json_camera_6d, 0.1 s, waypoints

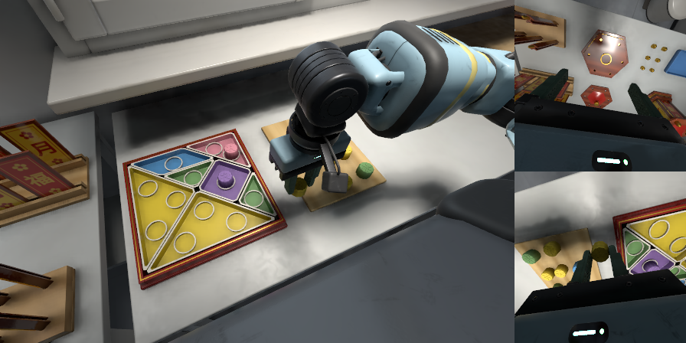R 79 21 435, 1 57 82, -92 33 -22, 32. L -618 127 93, 0 58 82, -92 32 -22, 110. Base. Head -23 55. Camera 457, 0 -57 -82
{"right": {"position": [0.079, 0.021, 0.435], "rotation": [0.402, 0.750, -0.526, -0.916, 0.333, -0.224], "gripper": 0.032}, "left": {"position": [-0.618, 0.127, 0.093], "rotation": [0.390, 0.753, -0.530, -0.921, 0.319, -0.224], "gripper": 0.110}, "base": [0.000, 0.000, 0.000], "head": [-0.400, 0.958]}

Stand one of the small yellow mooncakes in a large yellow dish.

{"right": {"position": [0.009, 0.046, 0.417], "rotation": [0.402, 0.742, -0.536, -0.915, 0.330, -0.230], "gripper": 0.030}, "left": {"position": [-0.617, 0.128, 0.093], "rotation": [0.389, 0.754, -0.529, -0.921, 0.319, -0.224], "gripper": 0.110}, "base": [0.000, 0.001, 0.000], "head": [-0.383, 0.958]}
